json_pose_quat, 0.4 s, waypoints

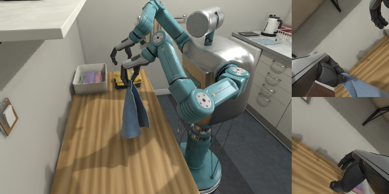R 515 -92 383, 8 -2 -100, 96 -26 8, 47, tips 15 16 125, 21 78 125, 4 78 125. L 516 126 384, 17 -1 -99, -98 9 -17, 0, tips 15 -39 125, 22 -50 126, 4 -49 126. Base. Camera 613 806 772, -21 -80 -56, -97 25 0
{"right": {"position": [0.515, -0.092, 0.383], "rotation": [0.033, 0.794, 0.606, 0.026], "gripper": 0.047, "thumb": [0.015, 0.016, 0.125], "index": [0.021, 0.078, 0.125], "middle": [0.004, 0.078, 0.125]}, "left": {"position": [0.516, 0.126, 0.384], "rotation": [0.059, -0.673, 0.735, -0.061], "gripper": 0.000, "thumb": [0.015, -0.039, 0.125], "index": [0.022, -0.050, 0.126], "middle": [0.004, -0.049, 0.126]}, "base": [0.000, 0.000, 0.000]}

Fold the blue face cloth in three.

{"right": {"position": [0.515, -0.129, 0.396], "rotation": [0.009, 0.772, 0.633, 0.056], "middle": [0.004, 0.079, 0.125]}, "left": {"position": [0.513, 0.121, 0.396], "rotation": [0.061, -0.725, 0.684, -0.054], "thumb": [0.021, -0.080, 0.101], "index": [0.018, -0.022, 0.109], "middle": [0.006, -0.033, 0.117]}}
